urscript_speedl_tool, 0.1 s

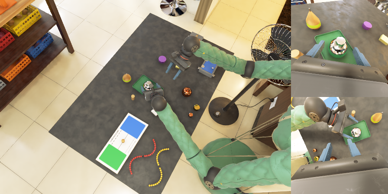R 201 1021 642, -39 85 -36, -69 0 73, 50. L 86 1184 646, -21 54 81, 97 0 26, 91. Camera 1246, 4 90 43, 100 -5 0

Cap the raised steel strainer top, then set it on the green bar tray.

speedl(in_tool([0.000, -0.003, -0.003, 0.00, 0.00, 0.00]), a=5) # right
rq_move(140) # right
speedl(in_tool([0.038, -0.004, -0.170, 0.00, 0.00, 0.00]), a=5) # left
rq_move(45) # left
